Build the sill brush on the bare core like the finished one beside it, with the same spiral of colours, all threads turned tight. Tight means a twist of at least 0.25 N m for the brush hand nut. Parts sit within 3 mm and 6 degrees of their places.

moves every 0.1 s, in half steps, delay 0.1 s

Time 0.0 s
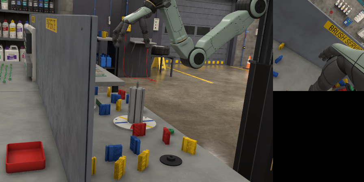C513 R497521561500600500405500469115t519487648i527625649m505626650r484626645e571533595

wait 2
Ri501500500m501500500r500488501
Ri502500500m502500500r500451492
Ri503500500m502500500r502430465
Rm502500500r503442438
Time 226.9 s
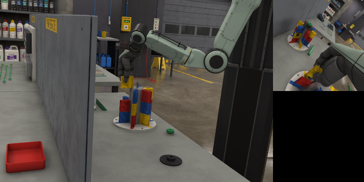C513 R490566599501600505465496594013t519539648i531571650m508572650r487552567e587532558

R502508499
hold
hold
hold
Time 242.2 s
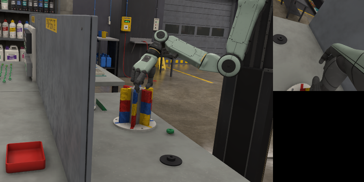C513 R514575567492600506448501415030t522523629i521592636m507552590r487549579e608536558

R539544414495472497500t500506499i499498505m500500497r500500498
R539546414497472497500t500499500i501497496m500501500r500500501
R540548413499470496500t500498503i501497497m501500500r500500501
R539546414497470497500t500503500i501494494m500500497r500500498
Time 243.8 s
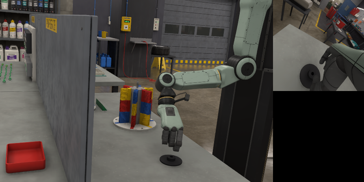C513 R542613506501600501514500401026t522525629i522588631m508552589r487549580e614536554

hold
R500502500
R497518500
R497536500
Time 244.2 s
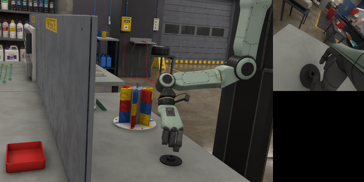C513 R542614506501600500514500401026t522525629i522588631m508552589r487549580e614536554

R497544500
R499544498
R499536498
R500524500
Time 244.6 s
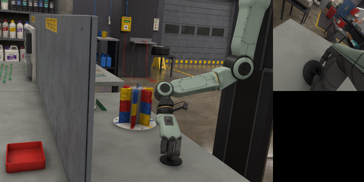C513 R542623506501600500514500401026t522525629i522588631m508552589r487549580e611536553

R501512502
hold
hold
Rt500502500i500498500
R500502500t501506500i501495500
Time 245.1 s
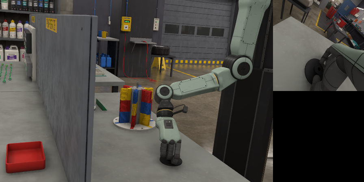C513 R542625506501600500514500401026t522525629i522588631m508552589r487549580e610536553

Rt500509500i501491500
Rt500510500i501490500
Rt500501500i500495500
Rt500497499i500499499
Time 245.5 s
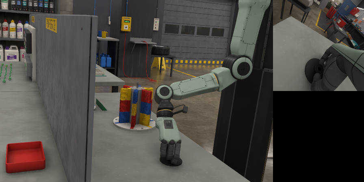C513 R542625506501600500514500401016t522532630i523580631m508552589r487549580e610536553

Rt501500498i501497498m500500498r500500497
Rt501505497i501495497m500500496r500500496
Ri501495498
Rt500507498i501493498m500500496r500500497
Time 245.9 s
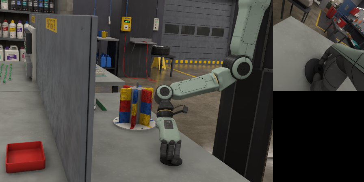C513 R542626506501600500514500401016t522530628i523579630m508552587r487549577e610536553

Ri501492498m500500496r500500497
Rt500503499i501494499m500500496r500500497
Rt500501500i500496500m500500496r500500497
Rm500500496r500501497
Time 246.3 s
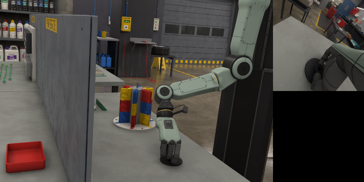C513 R542625506501600500514500401015t523532629i523579630m508552581r487549573e610536553

Rt500501499m500501497
Rr500501498
hold
R500498500
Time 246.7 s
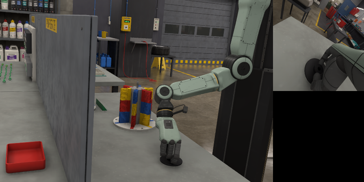C513 R542625506501600500514500401016t523531629i523579631m508553578r487550570e610536553

R498478507
R492454519
R482438545500508500500i501495498m500500501r500501500
R476432569500518500500t499503499m501500500r500501499
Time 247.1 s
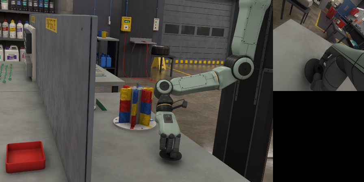C513 R540617511500600500511500401016t523531629i523580631m508553578r487550570e613536554

R472434580500524500500i501494497m500500499
R470436584500526500500t500504498i501493497r500501498
R468436585502528499500t500505498m500501498
R468438585502530499500t500506498i501492497
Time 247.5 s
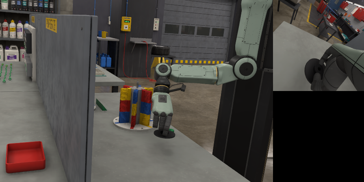C513 R534602529500600499492499400016t522531629i523579631m508554577r487552568e616536554

R468440585502530499500
R468440588503530500500
R467440589503530500500
R465440587502530499500
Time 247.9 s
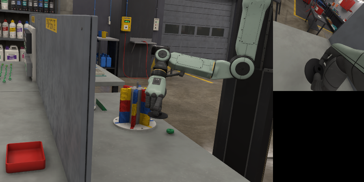C513 R527589548499600499469499405016t522531629i523579631m508554576r487552568e614536555

R467440586502530499500
R468442588502530499500
R467444589502530499500
R466444592502528499500
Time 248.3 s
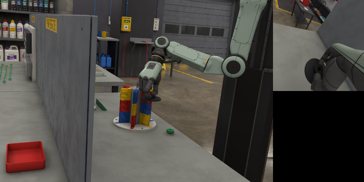C513 R520576567500600499449499414016t522531629i523579631m508554576r487552568e607535559

R465446593502528499500
R465448593502530499500
R465454593502530499500
R466462595503528500500
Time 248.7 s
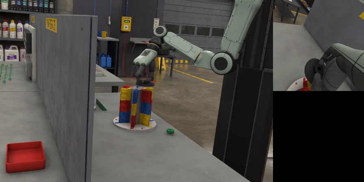C513 R512565588500600499431499428016t522531629i523579631m508554576r487552568e597533568

R468480590503524500500
R470500581502518499500
R480522552500510500500
R492536525
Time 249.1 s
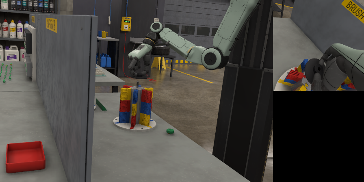C513 R506564605501600499421500438016t522531629i523579631m508554576r487552568e591530576

R499526506
R502508499503500500500
Rt501504498i501493497
Rt501502499i501496498
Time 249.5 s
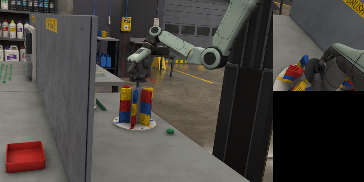C513 R506568605500600500421500438016t522531629i523579631m508554576r487552568e591530576

Rt501501499m500499501r500500501
R500500500t500501499r500499501
R501502502m500499502r500499502
R501504502
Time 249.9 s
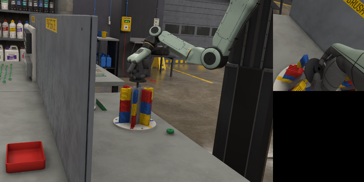C513 R506568606500600500421500438016t523531629i523579630m508553577r487551569e591530576

R500508500
R500514500
R502518499
R502524499
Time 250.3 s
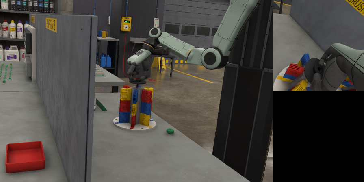C513 R506570606500600500421500438016t523531629i523579630m508553578r487551570e591531575

R500528500
R500524500
R500518500
R500512500
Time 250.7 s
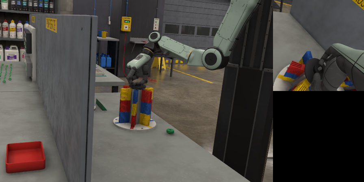C513 R506576606500600500421500438016t523531629i523579630m508553578r487551570e592531575

R502506499
R502502499
hold
hold
Ri500498499
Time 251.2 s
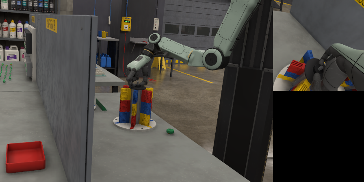C513 R506577606500600500421500438017t523531629i523580631m508553578r487551570e592531574

Rt500500501i500499500
Rt500499500i500501500
R500502500
R500502500t500499500i500501500
Rt500498500i500501500
Rt500497500i500502500
hold
R500488500t500497500i499504500
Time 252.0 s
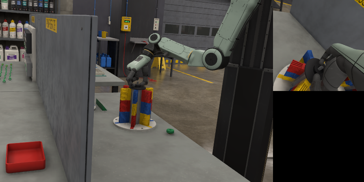C513 R506577606500600500421500438021t523528629i523582630m508553578r487551570e592531574

R500466500t499495499i498509500m500499505r500499504
R514456491t499497499i499506500m500500507r500499506
R541464474500496500500m500500507r500498507
R567484461500492500500m500500506r500499506
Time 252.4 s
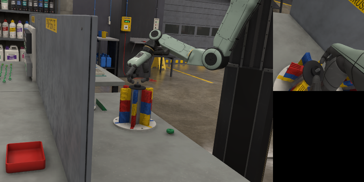C513 R508570604500600500422500438028t522523628i522589630m508553584r487550574e595532573

R579508454500488500500
R582524452500486500500m500500503
R581532450499484498500r500500501
R577540453499484498500
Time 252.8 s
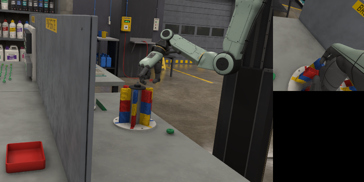C513 R525572594499600501428500431028t522523628i522589630m508552589r487549579e608535562

R574548455499486498500
R570558459499486498500
R559568465500484500500
R549580471502484499500
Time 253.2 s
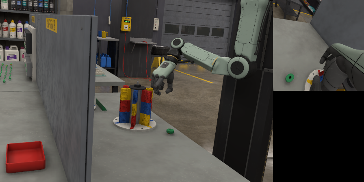C513 R541584585499600500436499423028t522523628i522589630m508552589r487549580e620536552

R536588478500486497500
R524588485499486498500
R517584492500488500500
R509570495500492500500
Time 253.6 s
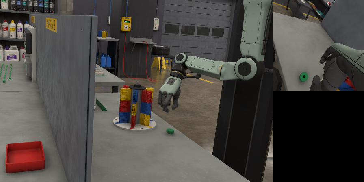C513 R549603580500600500445500416028t522523628i522589630m508552589r487549580e622536549

R505552496
R502532499
hold
hold
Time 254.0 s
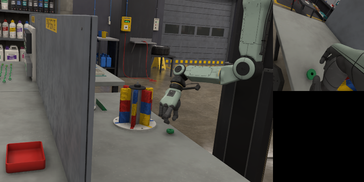C513 R550613580500600499447500415028t522523628i522589630m508552589r487549580e621536551

R500500500
hold
R500510500
R500526500
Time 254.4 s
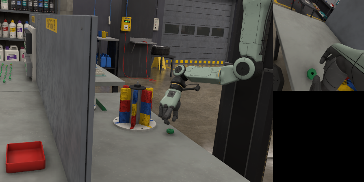C513 R549614580500600500447500415028t522523628i522589630m508552589r487549580e620536551

R501540502
R501546502
R500540500
R502530499
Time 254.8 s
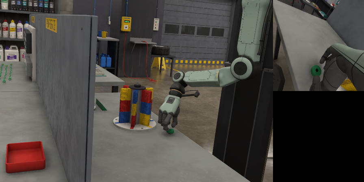C513 R550623580500600499447500415028t522523628i522589630m508552589r487549580e619536552

R500518500503500500500
R500506500
hold
hold
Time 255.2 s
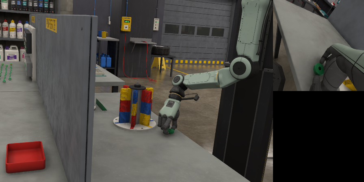C513 R550626580500600500447500415028t522523628i522589630m508552589r487549580e618536553

R500500500t500503500i500497500
Rt500507500i501493500
R500502500t500510500i501491500
Rt500510500i501490500
Rt500499500i500500499
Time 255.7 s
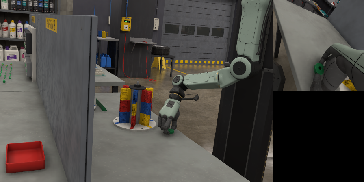C513 R550626580500600500447500415018t522530629i523583631m508552589r487549580e618536553

Rt501501499i501497498m500500497r500500497
Rt501504498i501495497m500499496r500500496
hold
Rt500507498i501493498m500500496r500500497
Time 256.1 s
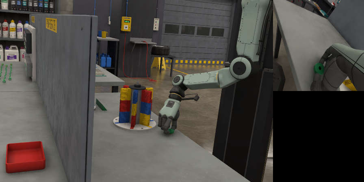C513 R550626580500600500447501415018t523530628i523582630m508552586r487549576e618536553

Rm500500496r500500497
Ri501493498m500500496r500500497
Rm500500496r500501497
Rm500500496r500501497
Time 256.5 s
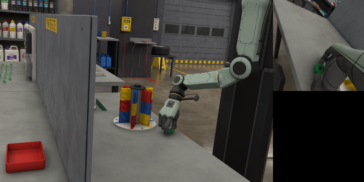C513 R550626580500600500447500415017t522531628i523582630m508552581r487549572e618536553

hold
Rm500501497r500501497
hold
hold
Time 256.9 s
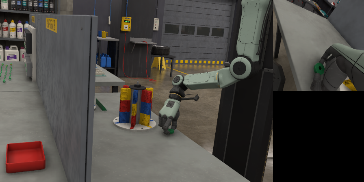C513 R550626580500600501447500415018t522531628i523582630m508553577r487550569e618536553

R500474500m500501499r500501499
R500446500
R497420500500498500500
R493404501498496501500
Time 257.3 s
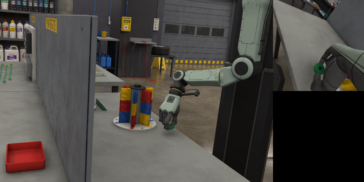C513 R549616580500600501448501415018t522531628i523582630m508554576r487551568e621536551

R486398501498494501500
R478398502499494498500
R468400505499494498500
R458404506499494498500
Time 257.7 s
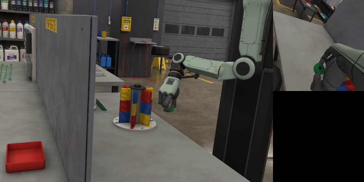C513 R545593581499600501451500413018t522531628i523582630m508554576r487551568e619536552

R445412508499494498500
R431422510499494498500
R418436513499494498500
R409450515499494498500
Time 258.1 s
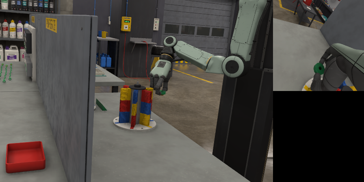C513 R530576583500600501455501410018t522531628i523582630m508554576r487551568e607535562

R404458518498494501500
R408462526498494501500
R419462543498494501500
R433464560500494503500
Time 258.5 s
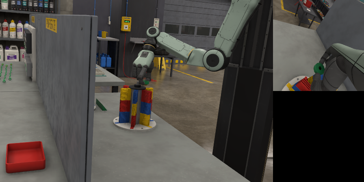C513 R510567589501600500460500408018t522531628i523582630m508554576r487551568e587530574

R464478576501496502500
R493494578501496502500
R507514556
R505526529
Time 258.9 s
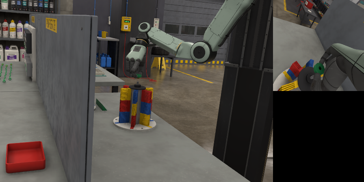C513 R506566604500600500463500407018t522531628i523582630m508554576r487551568e579524583

R503520507
R500508500
hold
hold
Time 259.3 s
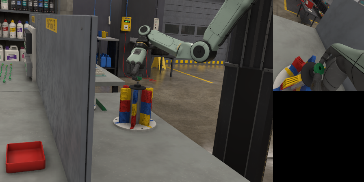C513 R506569605500600500463500407018t522531628i523582630m508554576r487551568e580524583

R501498502
R501500502
R501504502
R500508500
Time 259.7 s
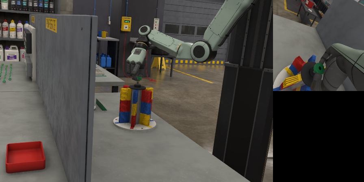C513 R506569606500600500463500407018t522531628i523582630m508554576r487551568e580525583

R500512500
R500512500
R502510499
R502508499
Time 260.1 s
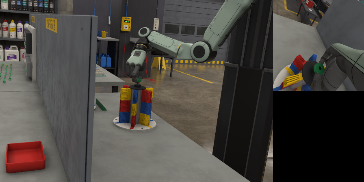C513 R506571606500600500463500407018t522531628i523582630m508554576r487551568e580525583

R500504500
hold
hold
R501500502500528500500t500507498i501491498
R501500502500558500500
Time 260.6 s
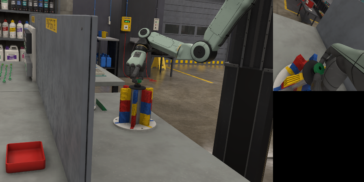C513 R506572606500600500460500408018t522531628i523582630m508554576r487551568e582526582

R501500502500574500500
R501500502500580500500t500508498
R501500502500580500500
R501500502501578502500
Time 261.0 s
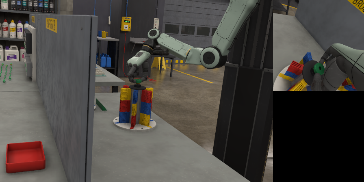C513 R506572606500600500422500438018t522531628i523582631m508554576r487551568e592531575

R501500502501574502500
R503500500501570502500
R501500502501566502500
R501502502500562500500
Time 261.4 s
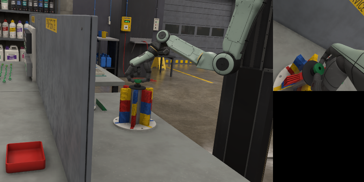C513 R507572606500600500400500497018t522531629i523582631m508554576r487551568e606535562

R500500500500558500500
R502500499501556502500
R500500500501554502500
R500500500500554500500
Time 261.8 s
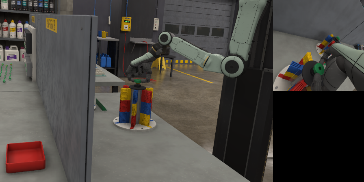C513 R507572606500600500408499540018t522531629i523582631m508554576r487551568e610536558

R500500500500554500500
R500502500500554500500
R500500500500556500500
R500500500499560498500
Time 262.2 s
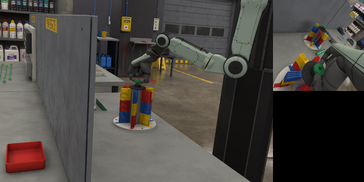C513 R507572606499600500432499574018t522531629i523581631m508554576r487551568e609536557

R500502500499564498500
R500502500500566500500
R500500500499570498500
R500500500499574498500
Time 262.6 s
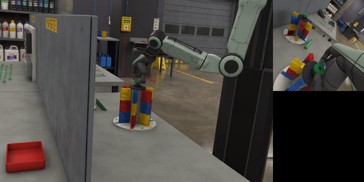C513 R508572605499600501475499597018t522531629i523581631m508554576r487551568e600535558

R500502500499576498500
R499500498497576497500t501506498i501494497
R500500500497562497500t500502499i500498499
R500500500499542498500t500499500i500500501
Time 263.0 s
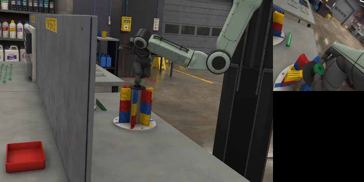C513 R507572605499600501530500595018t521530629i523582631m508554576r487551568e585531560

R500500500499522498500i500501500
R501500502497508497500t501499500
Rt501499500i500501499
Rt501496500i500503499
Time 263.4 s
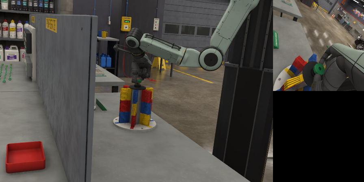C513 R508572605500600501544499590021t521529629i523583631m508554576r487551568e582530560

Rt500493500i499506500m500499504r500499503
Rt500493500i499505500m500499507r500498507
Rt500498500m500500507r500497508
R500500500500496500500m500500507r500499507
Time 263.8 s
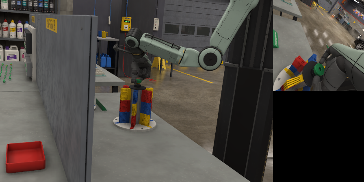C513 R508572605500600500544500590030t521522629i522589631m508553581r487549573e581530561

R500500500500472500500t501502500m500500506r500499505
R500500500500444500500m500499505r500500503
R503502500500428500500
R504500502500422500500r500500501
